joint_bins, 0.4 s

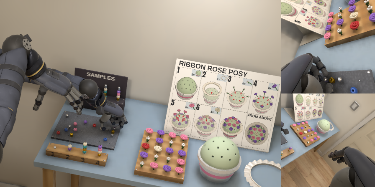R joints 93 42 -71 120 66 -98 72, 501 -127 362, 0 0 -100, 100 0 0, 96, tips 15 -12 123, 21 106 124, 4 106 125, -13 107 122, -28 104 102. L joints 52 14 -48 50 20 -56 41, 727 183 20, 0 0 -100, -99 -17 0, 9, tips 18 -30 106, 18 -64 107, 7 -43 74, -10 -40 66, -22 -39 59. Torso joints 720. Camera 459 -1225 1162, 21 81 -56, 98 -17 11

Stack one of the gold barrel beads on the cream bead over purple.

128 128 128 128 128 128 128 255 128 128 128 128 128 128 128 128 128 128 128 128 128 128 128 127 124 128 117 126 137 128 4 128 124 129 128 132 129 127 128 128 128 128 129 128 128 128 128
